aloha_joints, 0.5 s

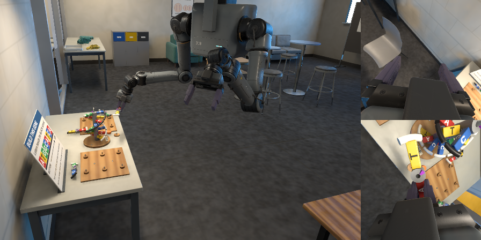R joints -19 3 40 105 -26 -66 -50, 302 -533 191, 27 -27 -92, 60 -70 39, 17. L joints 14 12 2 123 -12 -89 26, 572 314 529, 73 18 -65, 24 -97 0, 94. Torso joints 687. Base. Camera 1303 841 854, -70 -59 -40, -66 75 4
[0.246, 0.204, 0.032, 2.147, -0.210, -1.561, 0.458, 1.00, -0.340, 0.044, 0.696, 1.829, -0.451, -1.150, -0.874, 0.18, 0.687, 0.000, 0.000, 0.000]

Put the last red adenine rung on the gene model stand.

[0.246, 0.203, 0.032, 2.147, -0.210, -1.561, 0.458, 1.00, 0.170, 0.151, 0.765, 1.607, -0.478, -1.711, -0.797, 0.00, 0.687, 0.000, 0.000, 0.000]
